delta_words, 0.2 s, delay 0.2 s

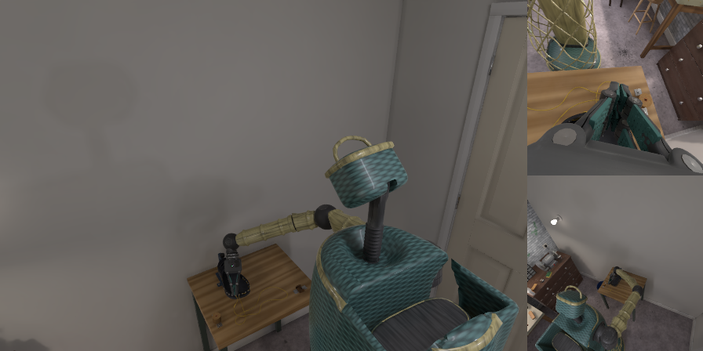R -200 1185 1153, 5 76 -65, -100 0 -8, 1. Camera 1313, -2 45 89, 100 5 0

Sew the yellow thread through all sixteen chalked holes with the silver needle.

R right 2 up 14 near 24 tipaway 10 tipleft 1 close 1
